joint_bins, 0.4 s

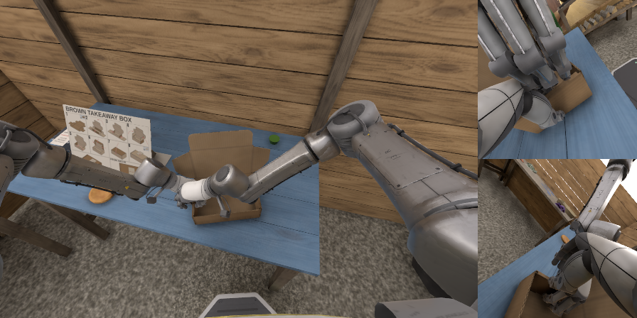R joints 74 25 -113 99 -11 -18 79, 470 152 120, 16 19 -97, 4 98 20, 25, tips 15 30 134, 25 71 135, 7 71 135, -11 71 131. L joints 69 49 -124 90 1 14 55, 525 162 32, 0 -1 -100, -3 100 -1, 8, tips 18 -44 133, 25 -68 135, 7 -69 134, -12 -66 131. Torso joints 870. Base. Camera 135 -1 764, 64 -3 -77, -5 -100 0

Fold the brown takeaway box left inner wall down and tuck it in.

128 126 129 127 132 127 126 60 128 128 128 128 128 128 128 128 128 128 128 128 129 128 126 129 128 127 129 10 128 128 128 128 128 128 128 128 128 128 128 128 128 128 128 128
